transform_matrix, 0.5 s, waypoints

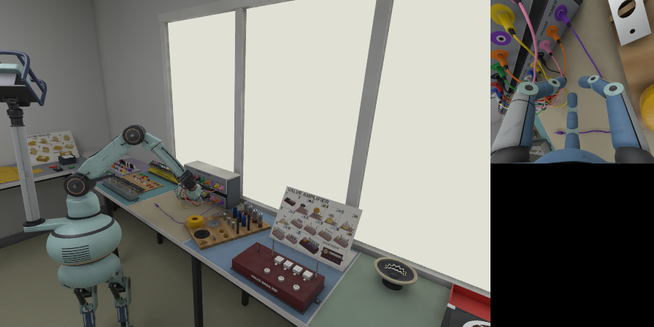R 60 -613 118, 54 -33 -78, -55 56 -62, 24, tips 0 -20 146, 17 10 147, -17 10 147. Base. Camera -1489 -475 857, 92 -25 -31, -26 -97 2
matrix: -0.635 -0.554 0.537 0.060 -0.763 0.558 -0.326 -0.613 -0.119 -0.617 -0.778 0.118; gripper: 0.024; thumb: 0.000 -0.020 0.146; index: 0.017 0.010 0.147; middle: -0.017 0.010 0.147
base: 0.000 0.000 0.000

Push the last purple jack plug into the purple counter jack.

matrix: -0.163 -0.791 0.590 0.118 -0.985 0.163 -0.053 -0.469 -0.055 -0.590 -0.805 0.112
